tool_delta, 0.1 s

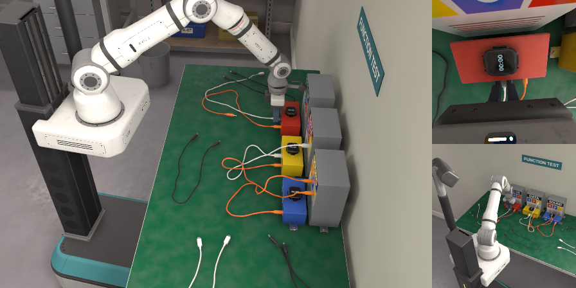R 221 1060 1295, 3 100 -1, -9 -1 -100, 11. Base. Camera 1090, 0 68 73, 100 0 0

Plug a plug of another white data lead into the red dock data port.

R510501502500506500489
